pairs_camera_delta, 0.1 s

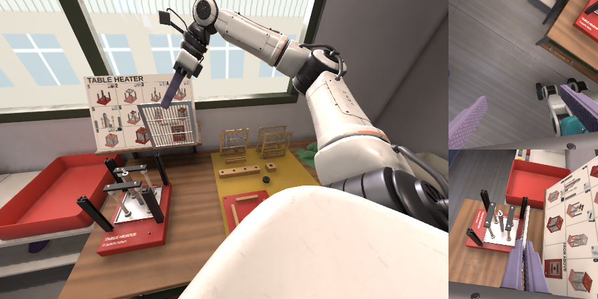R -188 -147 476, -58 70 42, -19 -61 77, 4. L -448 182 -49, 0 80 60, 63 -47 62, 128. Base. Head -51 37. Camera 590, 0 -80 -60

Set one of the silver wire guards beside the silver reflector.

R: position x=-51 y=+4 z=-13 rotation rx=-0.5 ry=-0.3 rz=+0.4 grip=-4 | L: position x=+0 y=+0 z=+0 rotation rx=+0.1 ry=+0.0 rz=-0.1 | base forward=+0 left=+0 turn_left=+0.0 | head pan=+0.1 tilt=+0.0
